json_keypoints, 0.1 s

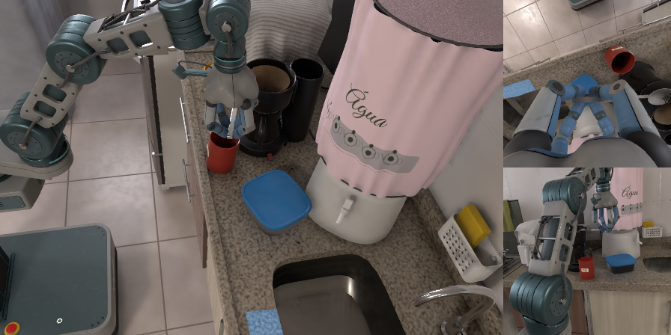R 632 -178 1164, 7 -3 -100, 89 46 5, 17, tips 0 -18 156, 18 0 156, 0 18 156, -18 0 156. Camera 476 -796 1803, 21 60 -77, 97 -21 10
{"arm": {"points": [623.4, -175.3, 1283.3, 615.3, -186.9, 1162.7, 648.2, -169.9, 1164.6], "thumb": [0.0, -17.7, 156.2], "index": [17.7, 0.0, 155.9], "middle": [0.0, 18.4, 155.9], "ring": [-18.3, 0.0, 156.1]}}

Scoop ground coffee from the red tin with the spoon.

{"arm": {"points": [624.7, -153.1, 1288.2, 622.3, -158.9, 1167.9, 643.2, -151.7, 1169.2], "thumb": [-1.0, 3.4, 144.1], "index": [-16.3, 1.0, 131.9], "middle": [-4.0, -19.5, 126.9], "ring": [22.6, 1.0, 122.1]}}
